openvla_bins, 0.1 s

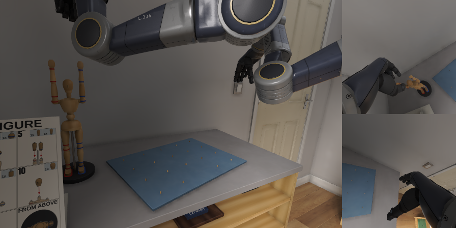R 321 -149 822, -4 97 22, -19 -22 96, 96, tips 15 -12 123, 21 106 124, 4 106 125, -13 107 122, -28 104 102. L -292 -271 579, -4 97 22, 49 21 -84, 12, tips 15 -27 125, 15 -66 125, 6 -44 74, -10 -41 65, -22 -40 58. Base. Camera 394, 4 -97 -22

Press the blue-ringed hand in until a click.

128 128 128 128 128 128 255 128 128 128 128 128 128 128 128 128 128 128 128 128 128 128 132 121 120 128 128 128 33 128 128 128 128 128 128 128 128 128 128 128 128 128 128 128 128 128 128
